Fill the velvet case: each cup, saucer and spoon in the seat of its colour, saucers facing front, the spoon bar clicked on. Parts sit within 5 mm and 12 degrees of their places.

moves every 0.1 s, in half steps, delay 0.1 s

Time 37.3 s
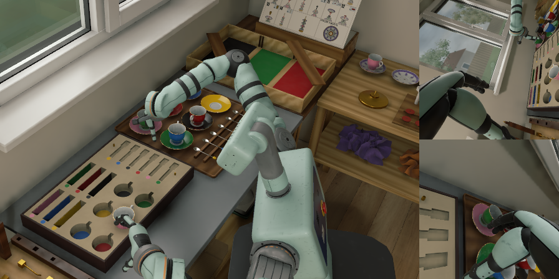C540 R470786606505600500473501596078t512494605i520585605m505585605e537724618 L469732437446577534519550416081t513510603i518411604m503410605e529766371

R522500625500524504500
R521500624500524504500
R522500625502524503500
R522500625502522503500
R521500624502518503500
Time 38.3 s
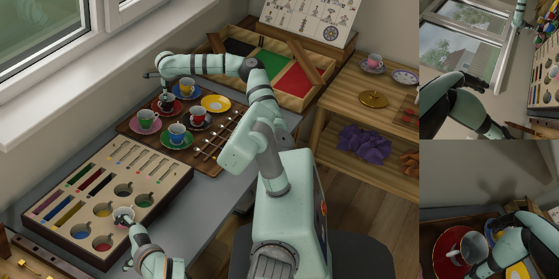C540 R479789666500600499504501600078t512494605i520585605m505585605e552737629 L469732437446577534519550415081t513510603i518411604m503410605e529766371

hold
hold
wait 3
R501496497
hold
hold
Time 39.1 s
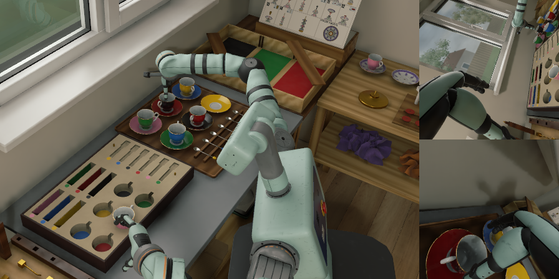C540 R479789668500600500504500600078t512494605i520585605m505585605e552738629 L469732437446577534519550415081t513510603i518411604m503410605e529766371

R502500499
R504512500500504500500
R506524501500508500500
R506532501500506500500
R506534501500504500500
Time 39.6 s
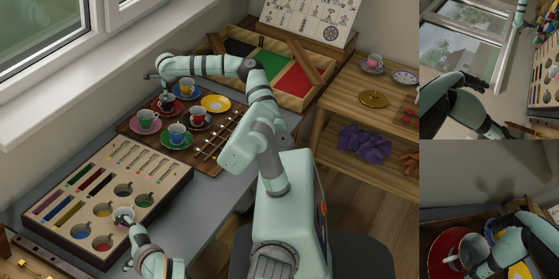C540 R479792668500600500507500600078t512494605i520585605m505585605e551738629 L469732437446577534519550415081t513510603i518411604m503410605e529766371

R504530500
R503522498
R503512498
hold
hold
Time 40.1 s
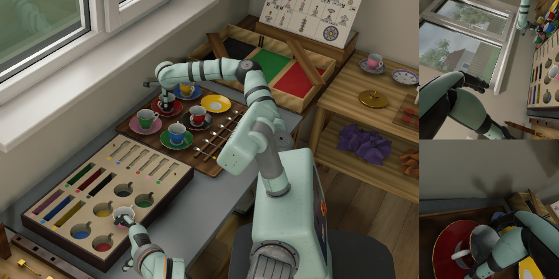C540 R480800668500600500509500600078t512494605i520585605m505585605e550740630 L469732437446577534519550415081t513510603i518411604m503410605e529766371

Rt500502500i500496500m500497500
Rt500508500i500491500m500491500
Rt500511500i500488500m500488500
Rt500510499i500495500m500489500
Rt500504499i500495500m500495500
Ri500496500m500497500
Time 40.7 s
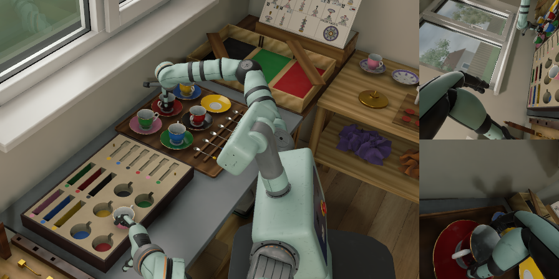C540 R480800668500600500509500600057t512504605i520574605m505574605e550740630 L469732437446577534519550415081t513510603i518411604m503410605e529766371

Rt500504500
R503496501t501512500i500495500m500495499
Rt501517500i499494500m500494499
R502496499m500494499
Rt501517499i499491500m500492499
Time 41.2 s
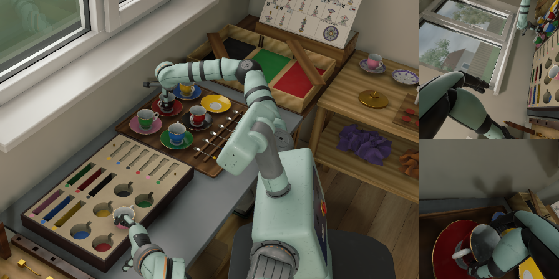C540 R480800669500600500509500600054t513506604i520572605m505572605e550740630 L469732437446577534519550415081t513510603i518411604m503410605e529766371

Rm500491499
hold
R502494499
R502480499
R502462499
R499440491500496500500
R497428481500490500500
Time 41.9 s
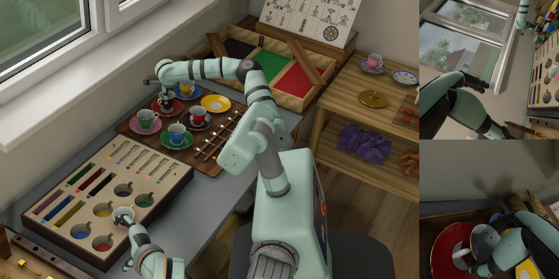C540 R479796668500600500509500600053t513506605i520572605m505571605e551739630 L469732437446577534519550415081t513510603i518411604m503410605e529766371

R492434458500476500500
R488446436500462500500
R486464429500452500500
R484480430500446500500
R485490431497444499500
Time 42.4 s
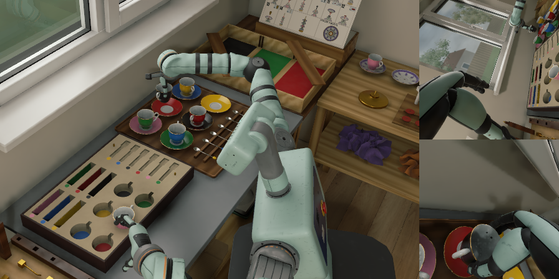C540 R477782656500600501482499598053t513506605i520572605m505571605e557738630 L469732437446577534519550415081t513510603i518411604m503410605e529766371

R486494433497442499500
R487494435498442501500
R487494435498442501500
R487496435499442498500
R486496436499442498500
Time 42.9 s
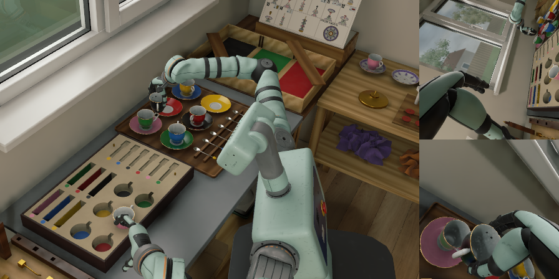C540 R473780638500600501434499575053t513506605i520572605m505571605e563739631 L469732437446577534519550415081t513510603i518411604m503410605e529766371

R486496436498442501500
R487494435498442501500t500516499
R487496435497442499500
R486496436497442499500
R485494434498444501500e480486494
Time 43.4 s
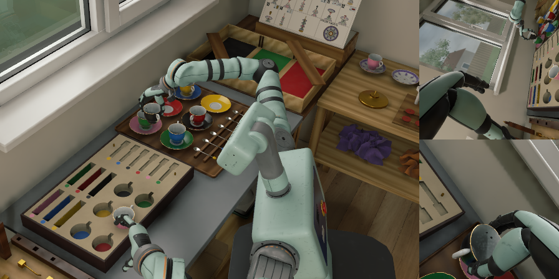C540 R469779620501600501404500529053t513506605i520572605m505571605e563739631 L469732437446577534519550415081t513510603i518411604m503410605e529766371

R486494433498442501500
R487494435498442501500
R486496436497442499500
R486496436497442499500
R486496436498444501500
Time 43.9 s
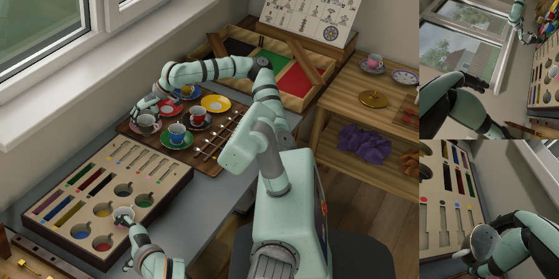C540 R465779602500600501403501475053t512506605i520572605m505571605e557736630 L469732437446577534519550416081t513510603i518411604m503410605e529766371

R487496435498444501500
R487494435498442501500e445486480
R486494436497442499500
R486494436497444499500
R487494437498444501500
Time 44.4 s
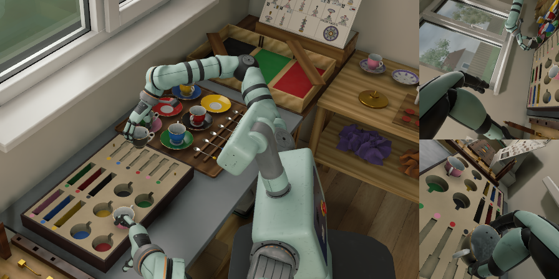C540 R461778584500600500431500428053t512506605i520572605m505571605e545733626 L469732437446577534519550415081t513510603i518411604m503410605e529766371

R488494436500444500500
R487496435500444500500
R486496433500444500500e421530465
R484498425498444501500e415542459
R483504416498448501500e413550448
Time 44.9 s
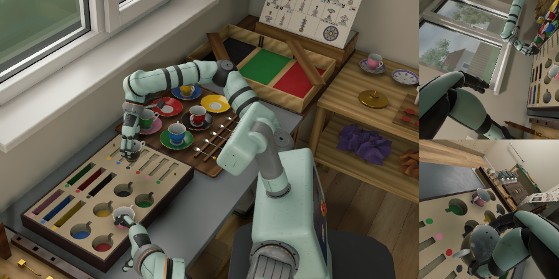C540 R457777566500600500478500402053t512506605i520572605m505571605e526736617 L469732437446577534519550416081t513510603i518411604m503410605e529766371

R482520419500460500500e425552448
R488534432500476500500e443556458
R495540458500490500500e463554476
R498534485498496501500e482542490
R502518499e493524497
